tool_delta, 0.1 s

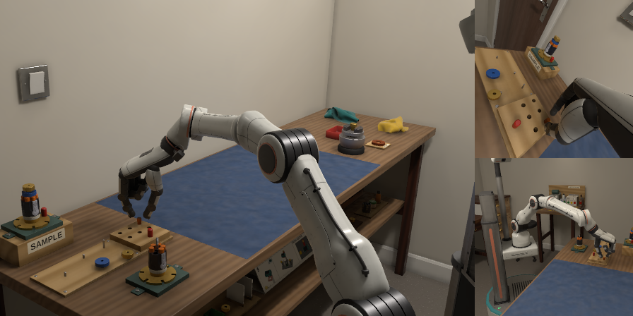R -245 643 1388, -3 100 0, -100 -3 8, 7, tips 21 46 176, 22 88 178, 9 62 106, -14 57 94, -31 56 85. Base. Camera 703, 1 33 95, 100 -3 0

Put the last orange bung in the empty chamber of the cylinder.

R499499513500500500499t500500500i500500500m500500500l501500499 B500500500
